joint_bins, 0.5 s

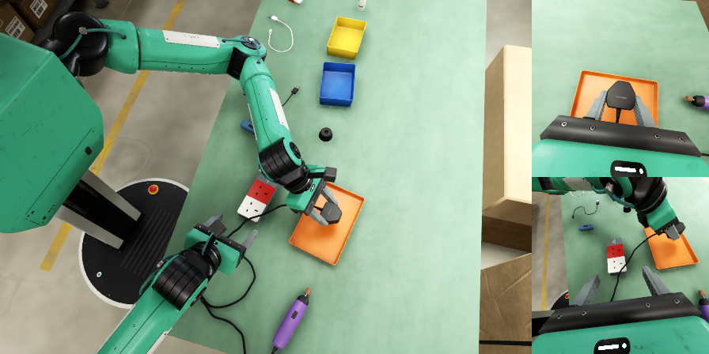R joints 70 31 -76 110 -94 52 -15, 522 67 146, 3 75 -66, 100 -4 0, 80. L joints 53 40 -57 105 -144 77 49, 693 209 76, 62 -4 -78, -7 -100 0, 49. Torso joints 609. Camera 720 -88 905, -23 35 -91, 90 43 -6

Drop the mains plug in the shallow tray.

128 128 128 128 128 128 128 185 123 126 121 118 120 114 130 77 128
